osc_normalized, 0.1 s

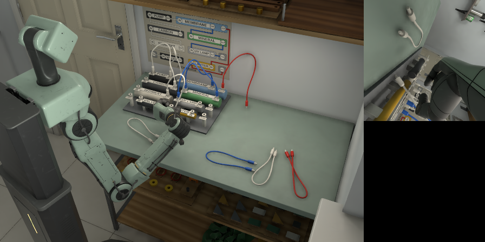R 602 86 110, 89 37 -24, -39 92 -4, 11, tips 22 35 128, 23 77 131, 8 52 89, -13 48 80. Base. Camera -414 -946 1249, 55 52 -65, 66 -75 -4

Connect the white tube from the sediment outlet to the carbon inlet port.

[0.059, 0.002, -0.015, 0.045, 0.055, -0.042, 0.83, 0.000, 0.000, 0.000, 0.000, 0.000, 0.000, 0.000, 0.000, 0.000, 0.000, 0.000, 0.000, 0.000, 0.000, 0.000]
